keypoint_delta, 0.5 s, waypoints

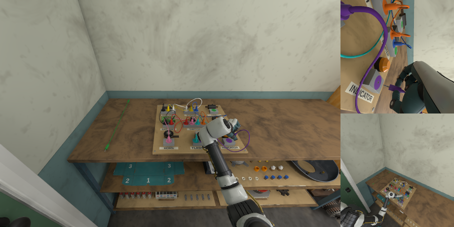R 354 498 476, 73 67 -9, 15 -4 99, 2, tips 18 33 107, 20 55 109, 6 45 63, -10 43 56, -22 42 51. Base. Head -17 33. Camera 561, 1 60 80, 100 -2 0

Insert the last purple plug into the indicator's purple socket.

R498516502501500504500500495t500504497i501493496m500500500r500500500l500500500 B500500500 E497500
